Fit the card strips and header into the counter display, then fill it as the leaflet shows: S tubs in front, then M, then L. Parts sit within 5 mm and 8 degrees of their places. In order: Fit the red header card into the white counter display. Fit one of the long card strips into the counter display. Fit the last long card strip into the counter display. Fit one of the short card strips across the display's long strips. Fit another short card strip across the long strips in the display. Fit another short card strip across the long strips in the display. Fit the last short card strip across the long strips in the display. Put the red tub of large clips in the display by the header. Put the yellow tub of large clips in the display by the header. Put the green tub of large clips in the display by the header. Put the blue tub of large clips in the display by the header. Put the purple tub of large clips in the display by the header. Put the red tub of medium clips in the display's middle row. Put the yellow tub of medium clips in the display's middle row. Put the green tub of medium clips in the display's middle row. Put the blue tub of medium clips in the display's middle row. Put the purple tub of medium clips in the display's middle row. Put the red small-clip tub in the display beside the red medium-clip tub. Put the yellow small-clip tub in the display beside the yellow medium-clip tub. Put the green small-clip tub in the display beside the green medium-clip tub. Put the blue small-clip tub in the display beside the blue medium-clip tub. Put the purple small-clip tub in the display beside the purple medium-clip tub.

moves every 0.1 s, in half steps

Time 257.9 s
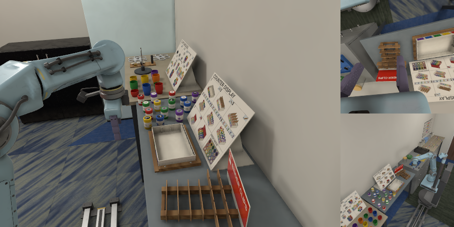C532 R455600394499600501483499599072e423550319

hold
B500503500
B500512500
B500525500
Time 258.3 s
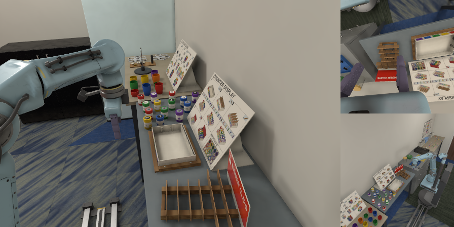C532 R455600397499600501483499599072e423550321

B500537500
B500546499
B500554499
B499559500
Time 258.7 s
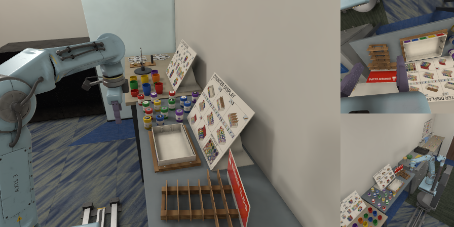C532 R451600418499600501483499599072e420550340

B499561500
B500560499
B500559499
B500553500
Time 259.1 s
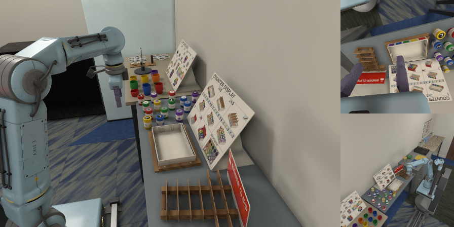C532 R447600444499600501484499599072e415550366

B500547500
B500538500
B500527500
B499515500
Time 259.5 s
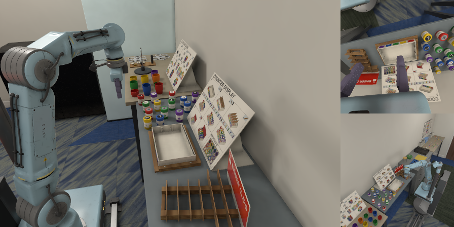C532 R444600459499600500484500599072e412550383

hold
hold
hold
hold
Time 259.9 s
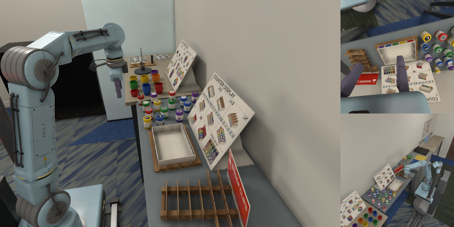C532 R444600459499600501484499599072e412550384

hold
hold
R520502484500510500460
R544506465500520500460
R564512449500528500460
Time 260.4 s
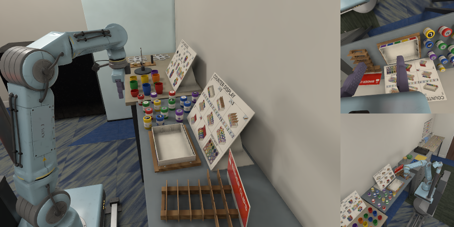C532 R449601456500600501491499600060e412550382

R575518442500534500464
R582520437500538500500
R584522435500540500500
R582522435500538500500
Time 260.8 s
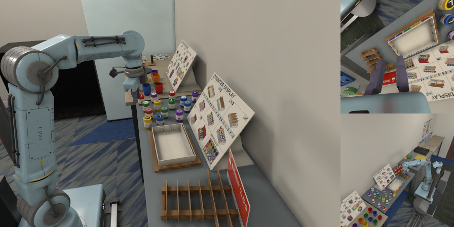C532 R466605442499600501519499598024e415549379

R582522439498536500500
R582522437498538500500
R582524439500538500500
R580522437500538498500
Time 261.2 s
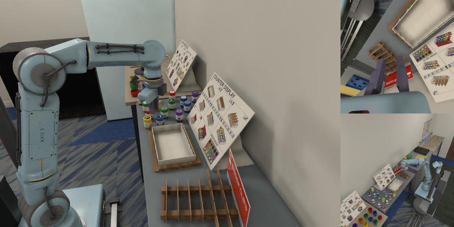C532 R484610429499600501546500589024e421550379

R582522437498538498500
R582524437500538500500
R582524439500536500500
R582524435498538500500
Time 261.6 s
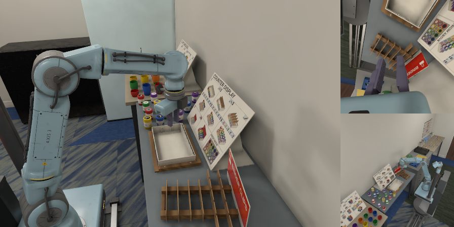C532 R503615415500600500569500572024e430553381

R580522439500536498500
R582522437500538498500
R580524439500538500500
R582526439498538500500
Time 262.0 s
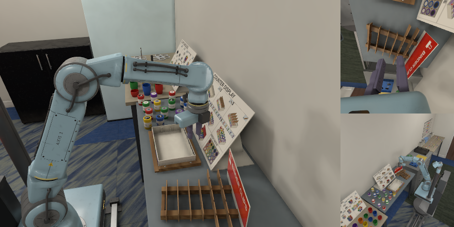C532 R520620402500600500587500550024e442558382

R582524439498536498500
R580524439500536498500
R580524439500538500500
R582526439500538500500
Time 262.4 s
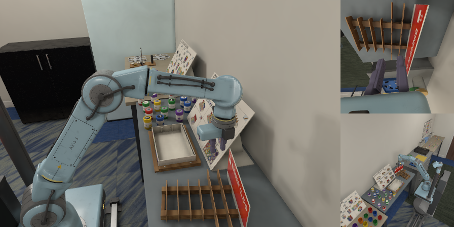C532 R538626388499600500597501523024e458568382

R577528441500534498500
R564526451500528498500
R546522465500522500500
R524512483
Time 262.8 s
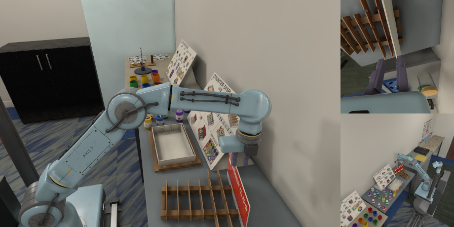C532 R553631378499600500600501501024e471579378

hold
R500498500500500498500
R500500500
hold
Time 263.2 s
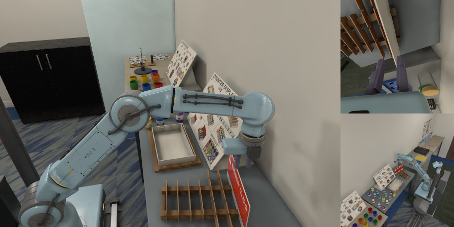C532 R554632377500600500600500500024e472579378

R500502502
R499518506
R497536512500502500500
R497546512
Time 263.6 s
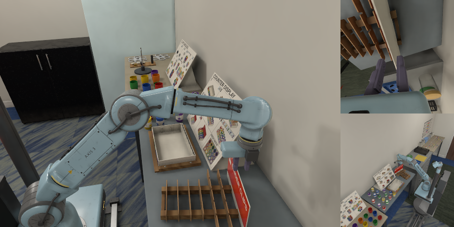C532 R553637379500600500600500499024e472580379

R497544510
R495536505
R496526504
R494516499
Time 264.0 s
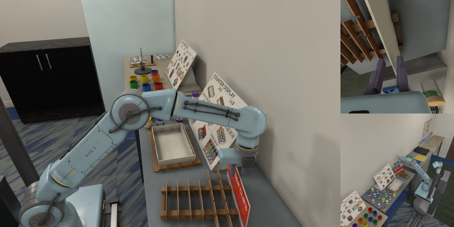C532 R552644380500600500600500499024e472580381

R494516499
R494514499
R494512501
R496506502
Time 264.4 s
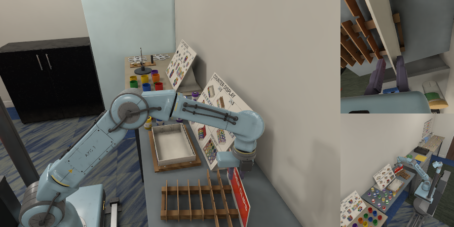C532 R551647380500600500600500499024e471579381

R498502500
hold
hold
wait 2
R500500500500500500476
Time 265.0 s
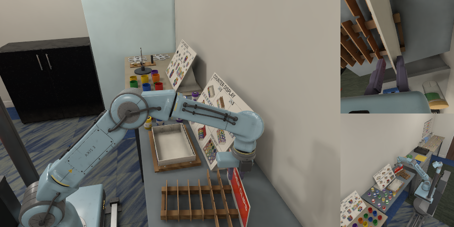C532 R551647380500600500600500499024e471579381

hold
hold
hold
hold
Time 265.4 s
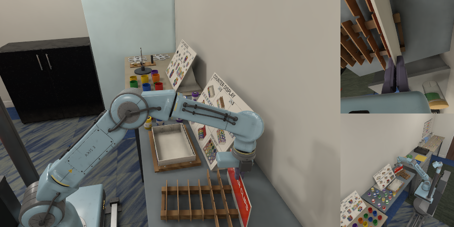C532 R551647380500600500600500499002e471579381

hold
R500492500
R500476500
R498456502
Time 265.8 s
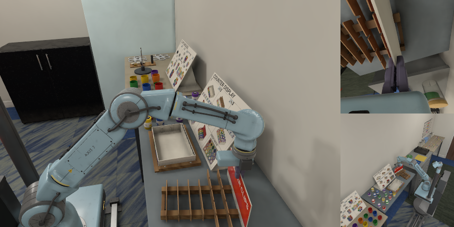C532 R551646380500600500600500499002e471579381

R495440505
R490424515
R483410528
R475412545502498500500
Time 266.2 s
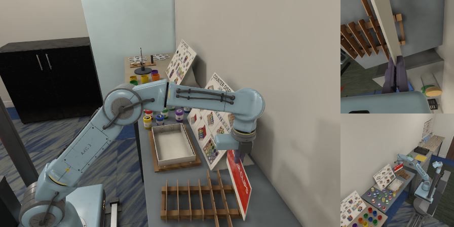C532 R549629383500600500600500499002e467575381

R467420563502496500500
R461442578500496500500
R457466590500494500500
R457486596500494500500
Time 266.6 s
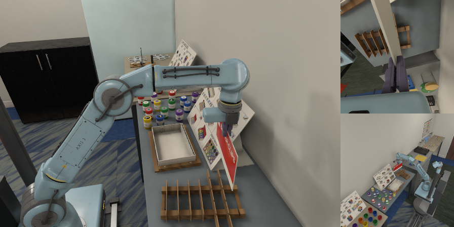C532 R540616399500600501600500503002e460571387

R457502596502494500500
R456516600502492500500
R458526600500492500500
R459530594500494500500
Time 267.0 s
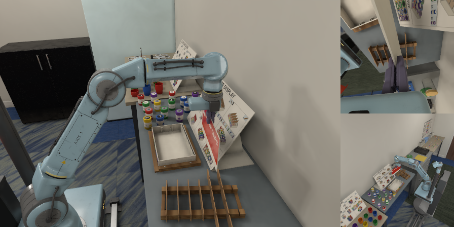C532 R531618420500600501600500508002e453569395

R459532596502494500500
R461532594502494500500
R458536598500494500500
R458536598500494500500
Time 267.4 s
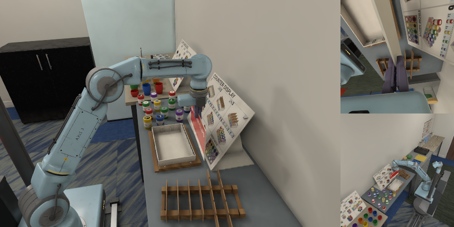C532 R522626441500600502599500512002e449571404

R459536596502492500500
R466532581
R474528563500496500500
R483520540
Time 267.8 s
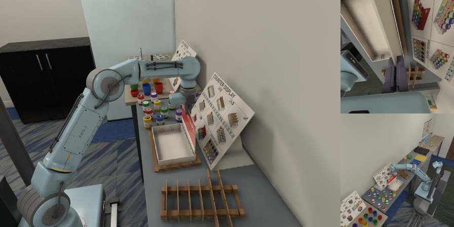C532 R514633459499600502599500516002e447575413

R492510519
hold
hold
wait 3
R502500498
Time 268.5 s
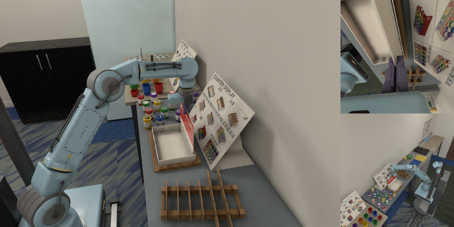C532 R513634461499600502599500516002e446576414

hold
hold
hold
R502504500
R504510500502500502500
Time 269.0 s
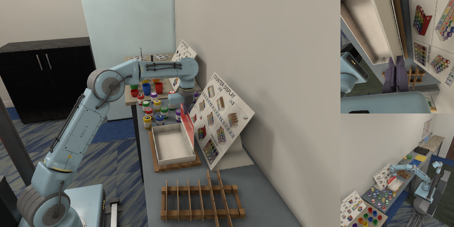C532 R513634461499600502599500516002e447576414

R504512500
R502508498
R500504500
hold
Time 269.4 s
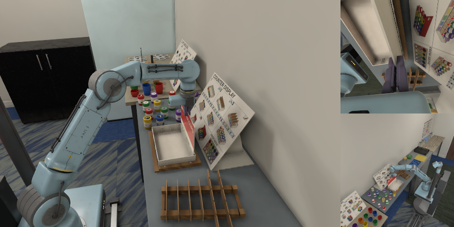C532 R514636461498600503599501516002e447577414

hold
hold
R500502500
R502504500
R502506500
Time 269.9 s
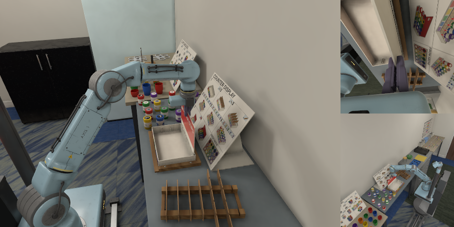C532 R514637461498600503599501516002e448577414

R502506500
R500506498
R498508496
R498510496
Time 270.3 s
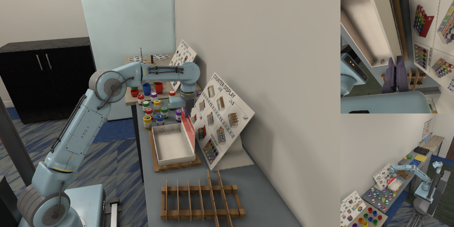C532 R514638461499600503599501516002e448577414

R498510498
R500510500
R500508502498498500500
R500510504
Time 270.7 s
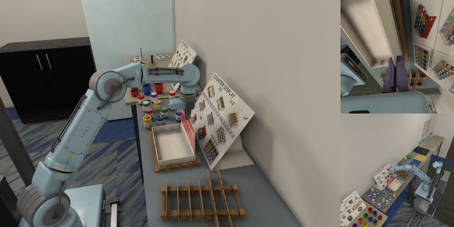C532 R514641461499600502599501517002e448577414

R500510504498500500500
R500510504496500498500
R500510504
R500510502498500500500
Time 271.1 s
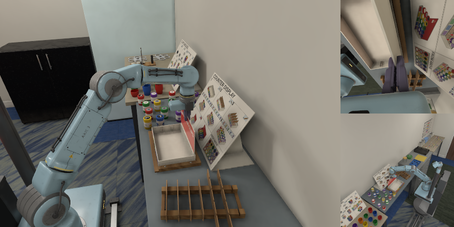C532 R514643462500600500599500517002e447578416

R500512500
R500512500
R500512500
R500512500
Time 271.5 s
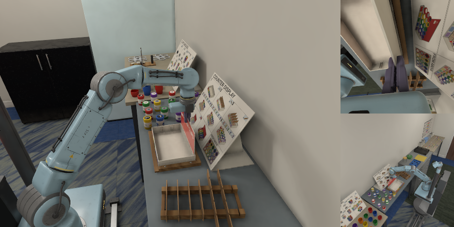C532 R514645462499600500599501517002e448579416

R500512500
R500510500
R500510500
R500508500
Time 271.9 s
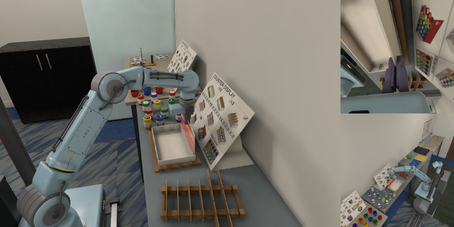C532 R514648462499600500599501517002e448579417

hold
hold
R500500500500500500510
R500500500500500500509
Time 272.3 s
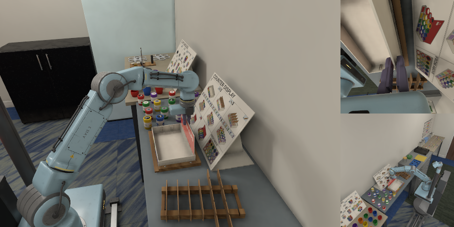C532 R514648462499600500599501517014e448580417

hold
hold
hold
R502486500
R504470500
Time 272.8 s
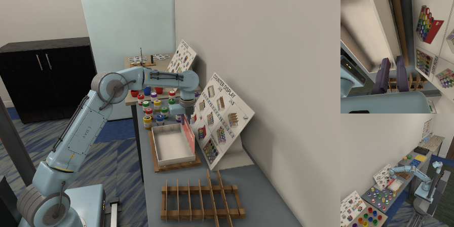C532 R514647462499600500599501517015e448579417

R508458483
R515456459
R526462433500502500500
R532476413
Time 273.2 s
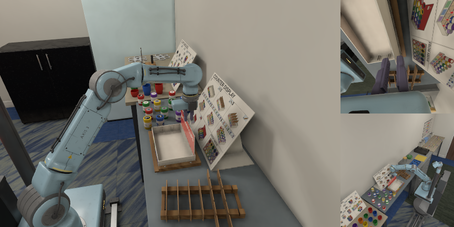C532 R517638453500600500599500517015e449576412

R533492403500504500500
R534502401500506500500
R534512401500506500500
R534522401500506500500
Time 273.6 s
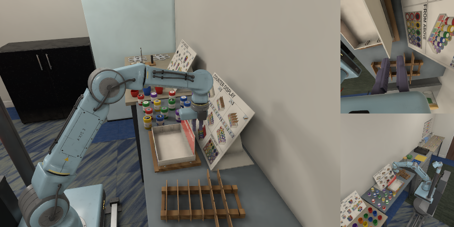C532 R525638432500600500599500513015e451571402

R533528403500506500500
R531534405500508500500
R529540411500508500500
R529544411500508500500
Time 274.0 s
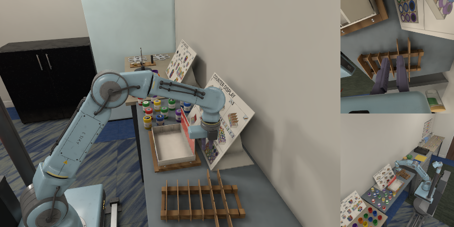C532 R532645412500600500600500508015e456571395

R529544411500508500500
R529544409500508500500
R529546409500508500500
R528546413500508500500
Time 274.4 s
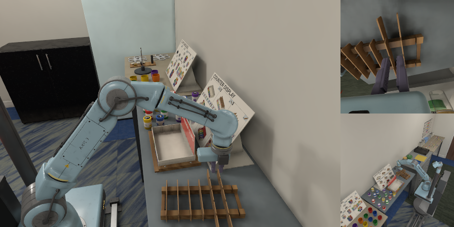C532 R538655392500600501600500502015e463574388

R521538426
R514530445500504500500
R507516471
R503508488
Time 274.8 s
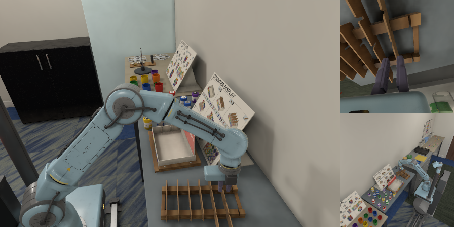C532 R542662380500600501600500498015e468577383

R500500500
hold
R500500500
R500512502
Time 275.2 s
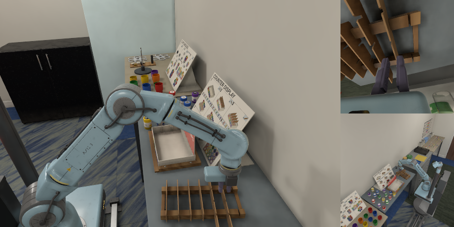C532 R542662380500600501600500498015e468577383

R500528502
R498532500
R496528500
R494520499
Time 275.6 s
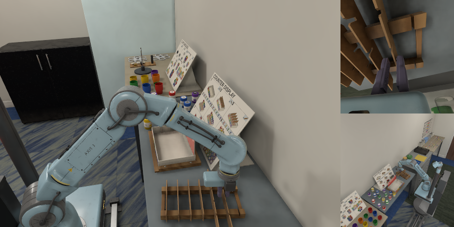C532 R542668380500600501600500498015e470579384

R496516502
R496510502
hold
hold
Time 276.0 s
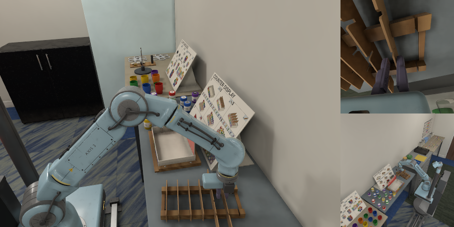C532 R541671380500600501600500498015e470579384

hold
hold
R500498500500500500485
hold
hold
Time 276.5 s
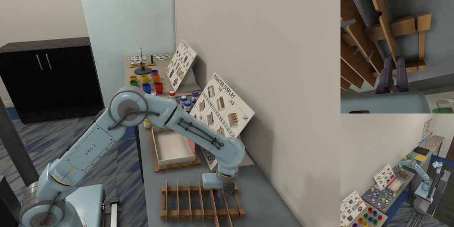C532 R541670380500600501600500498004e470579384

hold
hold
hold
R500496500
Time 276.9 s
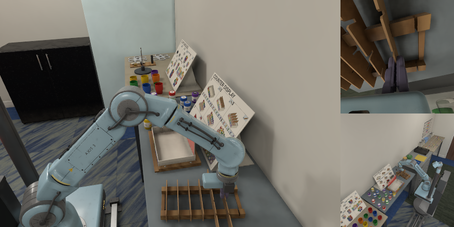C532 R541670380500600501600500498002e470579384

R500480500
R498462500
R494446499
R488430503502500500500
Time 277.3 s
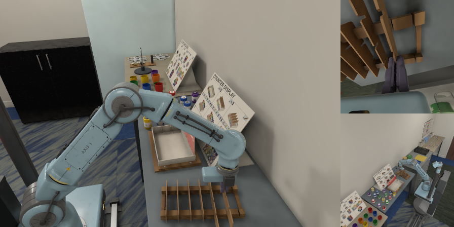C532 R540661380500600501600500499002e467576383

R481414510
R474404519500498500500
R466408534500496500500
R460418550500494500500
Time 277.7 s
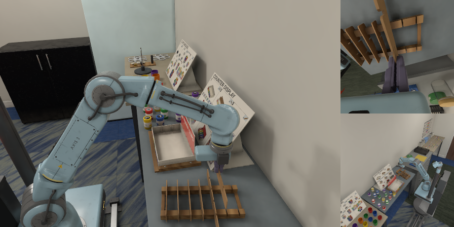C532 R533641386500600501600500501002e457567383

R456432567500494500500
R454454579502494502500
R451474589502492502500
R453490595502490500500
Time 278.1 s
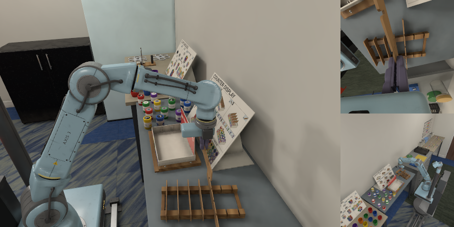C532 R524632401500600502600500506002e446562386

R455504595502492500500
R457514596502492500500
R457522596500492500500
R461530594500494500500
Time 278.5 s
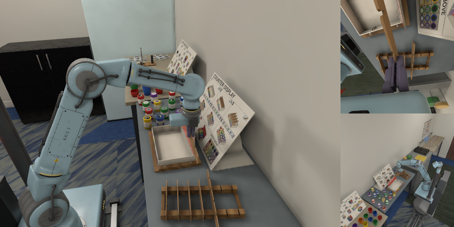C532 R513635424499600502599500512002e441561393

R463536594502494500500
R465542591502494500500
R465552591
R470556587500496500500
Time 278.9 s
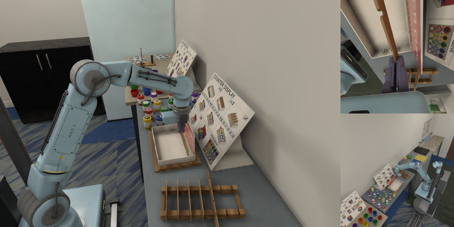C532 R505646444499600503599501516002e440565403

R473558579
R475560574
R481550556
R490534537
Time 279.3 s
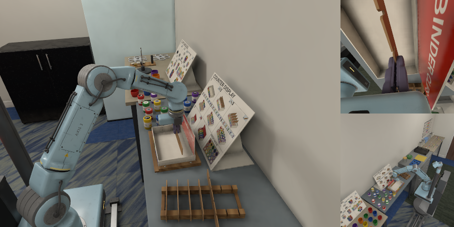C532 R501657458499600503599501517002e441572413

R496514518
R500504504
hold
hold
